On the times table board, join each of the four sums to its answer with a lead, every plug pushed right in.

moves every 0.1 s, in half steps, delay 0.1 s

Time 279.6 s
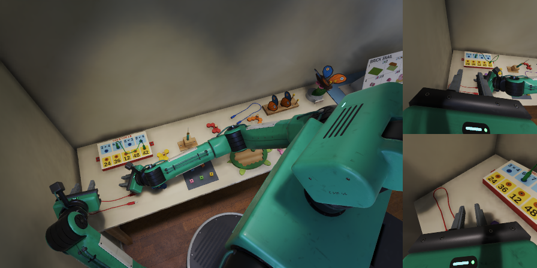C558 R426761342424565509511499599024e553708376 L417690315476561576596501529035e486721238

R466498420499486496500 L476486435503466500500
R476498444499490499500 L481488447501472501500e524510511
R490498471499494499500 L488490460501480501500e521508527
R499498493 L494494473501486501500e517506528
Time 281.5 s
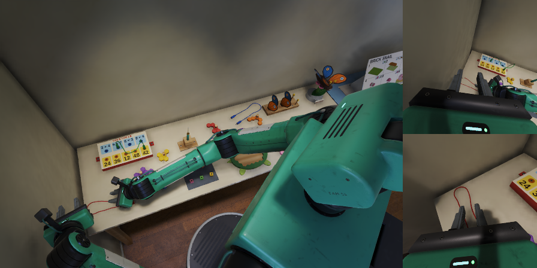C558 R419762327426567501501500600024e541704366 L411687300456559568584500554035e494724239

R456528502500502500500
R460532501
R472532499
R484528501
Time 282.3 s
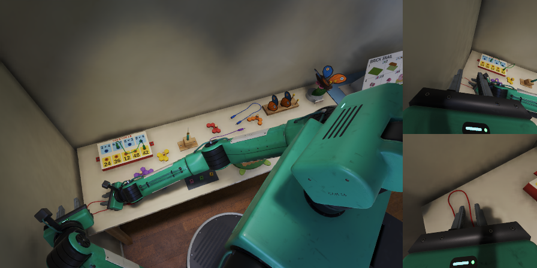C558 R407774327426567501502500600024e530698351 L411687300456559568584500554035e494724239

hold
hold
hold
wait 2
Re490488504
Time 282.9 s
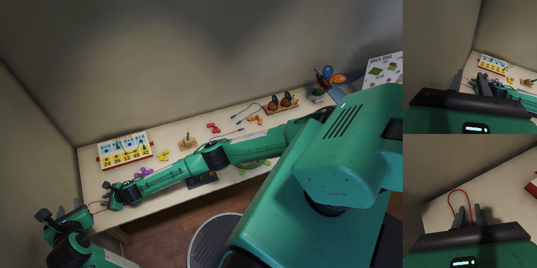C558 R407774327426567501502500600024e529698350 L411688300456559568584500554035e494724239

hold
R504502502e489488499
R504506499e492492494
R503506500e492494491
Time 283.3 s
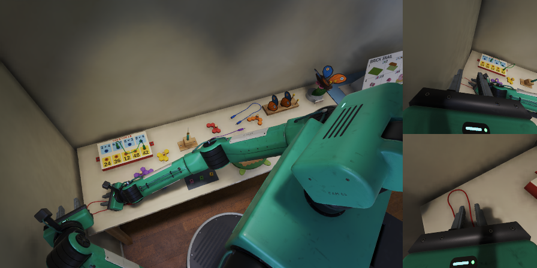C558 R407774327426567501502500600023e528696352 L411688300456559568584500554035e494724239

Re495498491
hold
hold
R503502500
R503500500500500500477
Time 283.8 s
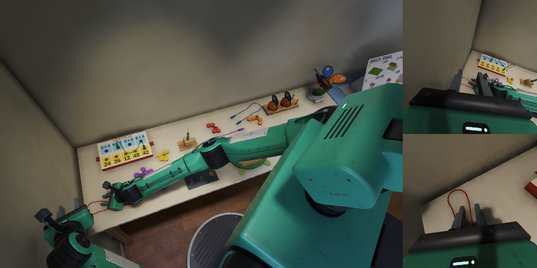C558 R407774327425567501502500600023e528696352 L411688300456559568584500554035e494724239

hold
hold
R503500500
R503498500
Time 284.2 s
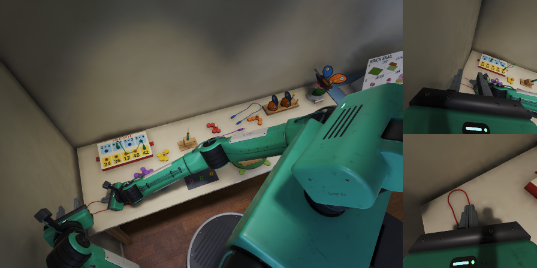C558 R407774327425567501502500600000e528696352 L411688300456559568584500554035e494724239

R503494500
R503488500
R503476500
R504464499
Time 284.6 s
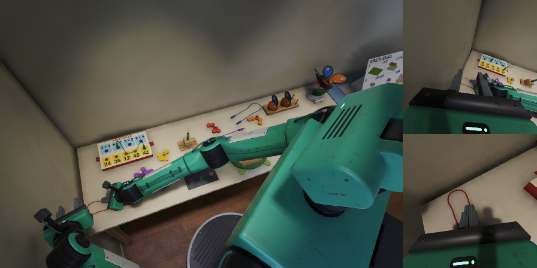C558 R407774327426567501502500600000e528696353 L411688300456559568584500554035e494724239

R504452499501502501500
R503444500500502503500
R503430500500502503500
R503420503500502503500
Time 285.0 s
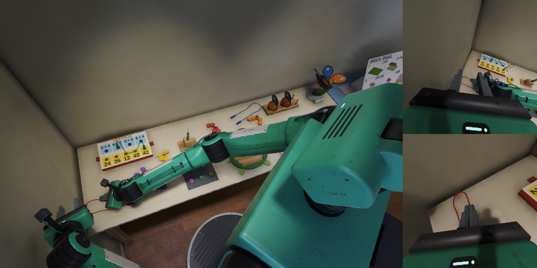C558 R407765327425566502503500600000e530696359 L411688300456559568584500554035e494724239

R503408500500504503500
R503400500500504503500
R501390499501504504500
R503388500500504506500
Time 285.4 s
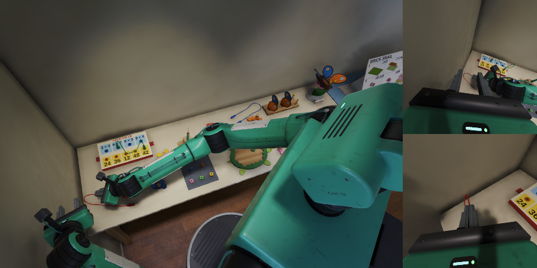C558 R408747327424565504505500600000e530693368 L411688300456559568584500554035e494724239

R503386500500504506500e493474525
R503384500501504504500e489472521
R503386500501504504500
R503388500501504504500
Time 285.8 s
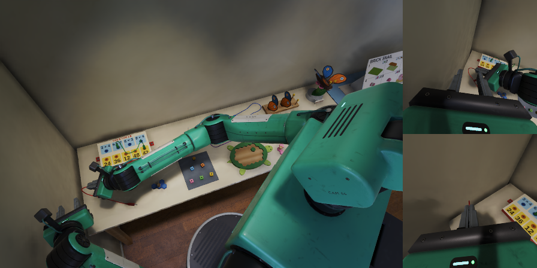C558 R408723327422562506508500600000e529687374 L411687300456559568584500554035e494723239

R504390504498506504500
R504392510498506504500
R505402520501504504500
R506412530501504504500 L504498502
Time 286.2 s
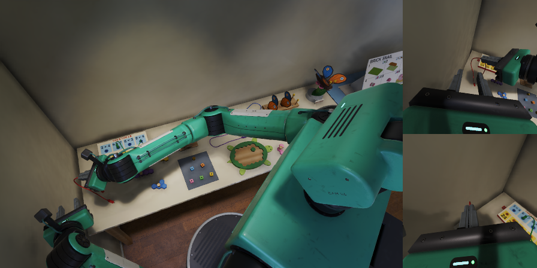C558 R408701328420560509512500599000e525680379 L411688300456559568584500554035e494724239

R508426541500504503500 L505506512
R510434553500504503500 L505518523500502500500
R511448566501504501500e512482535 L504532537500504500500e528506542
R510458574501506501500 L503540548500506500500e534506556
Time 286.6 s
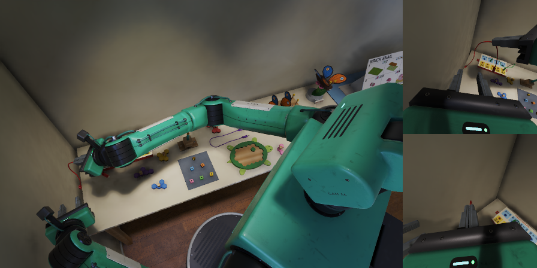C558 R408686335420558511514500599000e525673385 L411689301456559568584500554035e495724240

R513470577 L505552565500508500500
R512476578499504501500 L506562573499508501500
R510486574 L506568575500508503500
R509492567501504501500 L506566578501508501500
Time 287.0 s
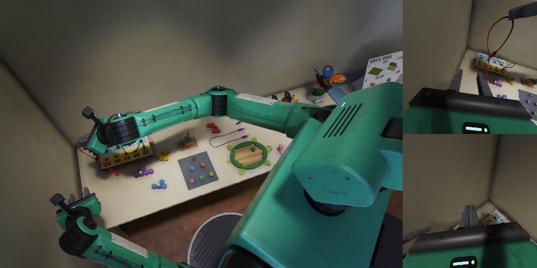C558 R410678352420558514517500598000e530670394 L411701315460559570587500550035e502725249

R511496557 L505566577500508500500
R509496546 L506566578500508500500
R507496537 L505566577500508500500
R506498524500502500500 L505566577500508500500e497496524
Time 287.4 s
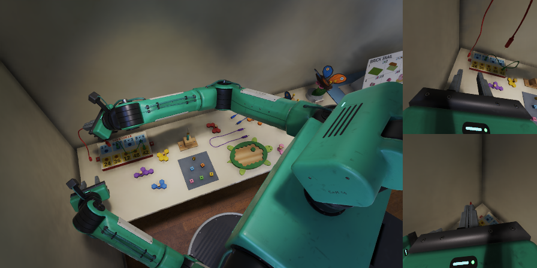C558 R412677365420557516519500598000e535669400 L412715331464559572590500544035e506725255

R504498513 L505566574500508500500
L505566574500508500500
L505556565501508501500
L506546554501506501500
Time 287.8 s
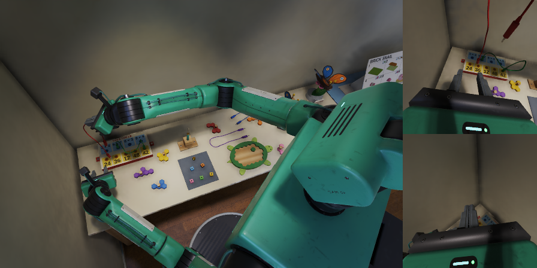C558 R412677368420557516520500598000e536668402 L412730347469559574592500539035e506724260

L504536540500504500500
L503524527
L502510514500502500500
hold
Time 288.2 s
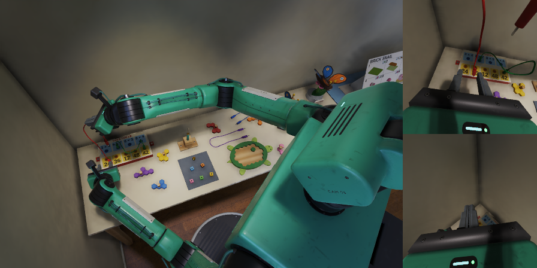C558 R412677368420557516520500598000e536668402 L412738357471559576593500536035e505723264

L501498499
hold
hold
hold
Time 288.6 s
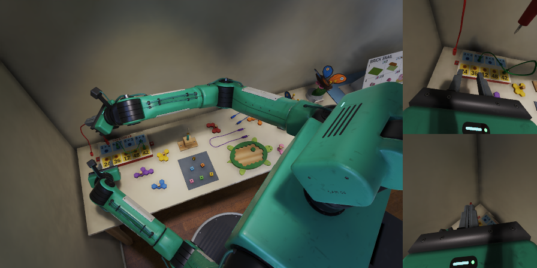C558 R412677368420557516520500598000e536668402 L413739357472559576594500535035e505722264

L500498497
L499498496
hold
hold
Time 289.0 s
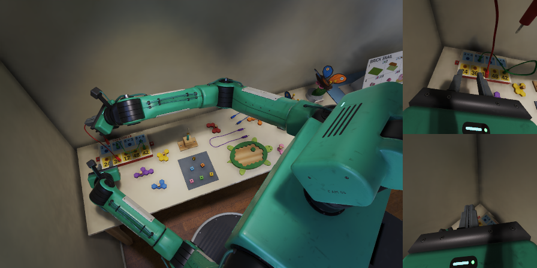C558 R412677368420557516520500598000e536668402 L412739357472559576594500535035e505722264

hold
hold
hold
hold
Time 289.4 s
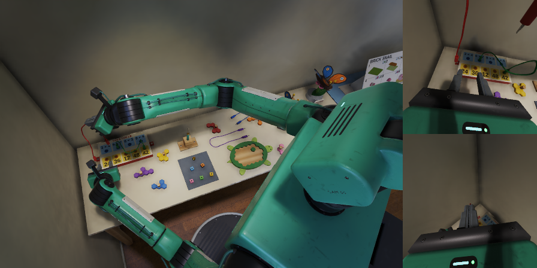C558 R412677368420557516520500598000e536668402 L412739357472559576594500535035e505722264

hold
hold
hold
hold
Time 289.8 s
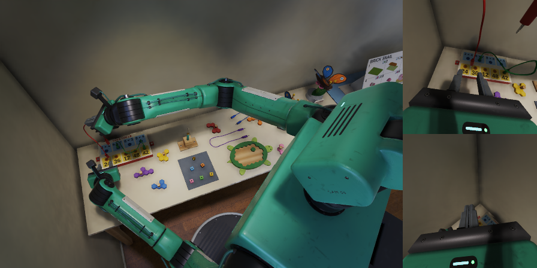C558 R412677368420557516520500598000e536668402 L412739357472559576594500535035e505722264

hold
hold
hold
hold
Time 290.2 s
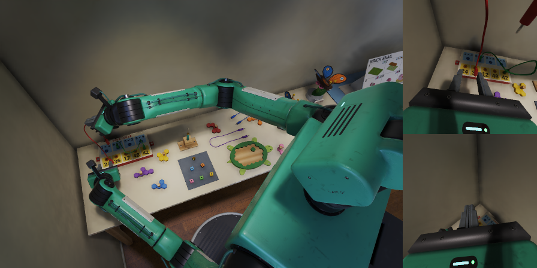C558 R412677368420557516520500598000e536668402 L412739357472559576594500535035e505722264

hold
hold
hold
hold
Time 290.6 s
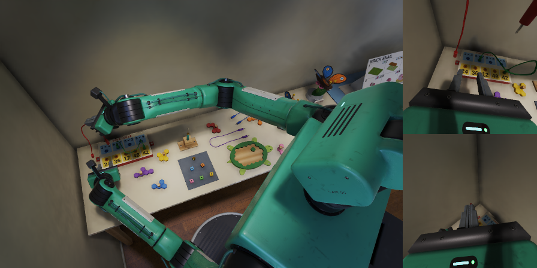C558 R412677368420557516520500598000e536668402 L412739357472559576594500535035e505722264

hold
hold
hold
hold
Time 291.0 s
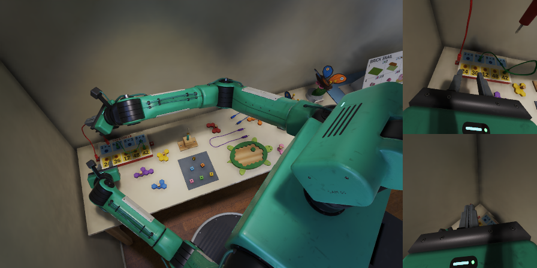C558 R412677368420557516520500598000e536668402 L412739357472559576594500535035e505722264

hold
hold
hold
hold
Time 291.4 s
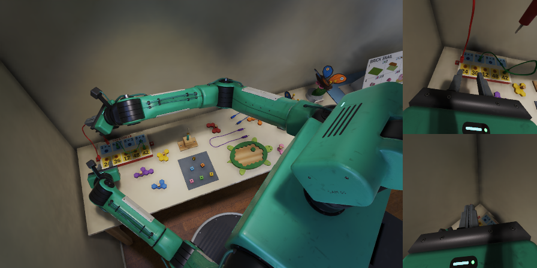C558 R412677368420557516520500598000e536668402 L412739357472559576594500535035e505722264

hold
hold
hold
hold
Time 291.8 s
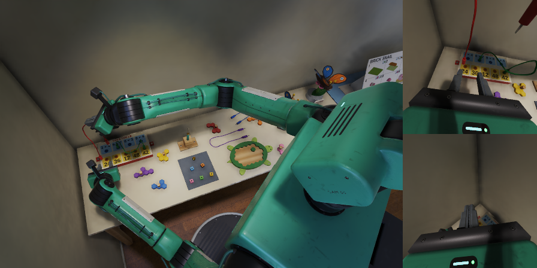C558 R412677368420557516520500598000e536668402 L412739357472559576594500535035e505722264

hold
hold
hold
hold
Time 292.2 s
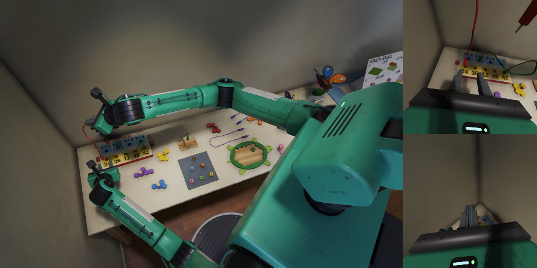C558 R412677368420557516520500598000e536668402 L412739357472559576594500535035e505722264

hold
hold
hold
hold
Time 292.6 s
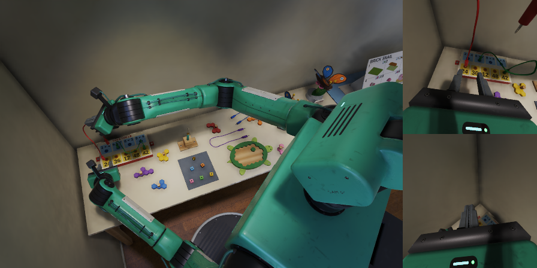C558 R412677368420557516520500598000e536668402 L412739357472559576594500535035e505722264

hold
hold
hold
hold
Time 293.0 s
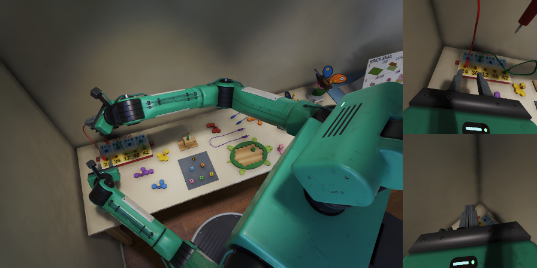C558 R412677368420557516520500598000e536668402 L412739357472559576594500535035e505722264

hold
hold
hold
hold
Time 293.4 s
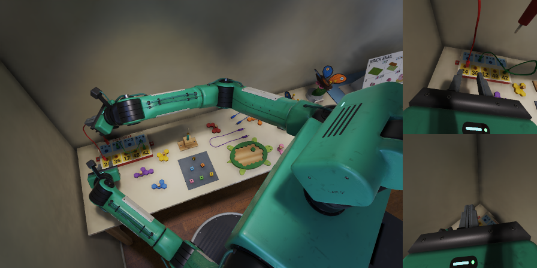C558 R412677368420557516520500598000e536668402 L412739357472559576594500535035e505722264

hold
L495504510501500501495
L486510523504500502500
R501498499 L478518539
R501498499 L475522544504500502500
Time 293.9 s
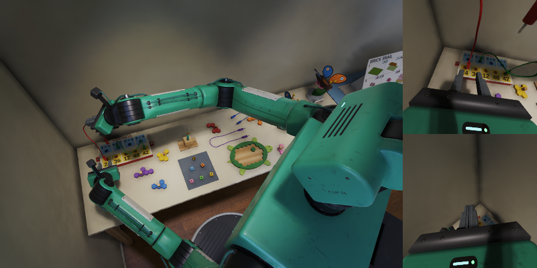C558 R412677368420557517520500598000e536668402 L411740359471558576594500535030e503722266

L480524540
L486522535
L492514526
L495510518
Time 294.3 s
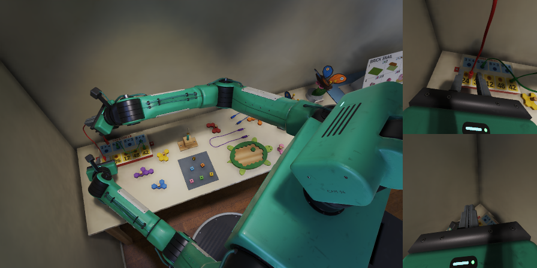C558 R412677368420557516520500598000e536668402 L406745368471556577594500535030e498718271

L500504508e486492502
hold
hold
L501498499501500499470
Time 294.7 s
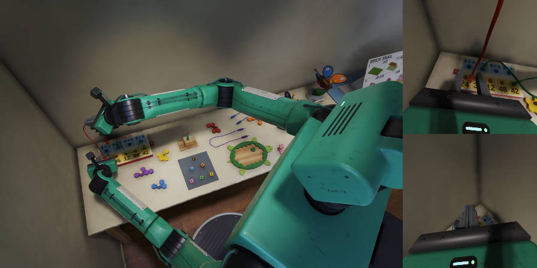C558 R412677368420557516520500598000e536668402 L405747371471556578594500535030e496717272

hold
L501498499500500500500
hold
R503498500 L500498500
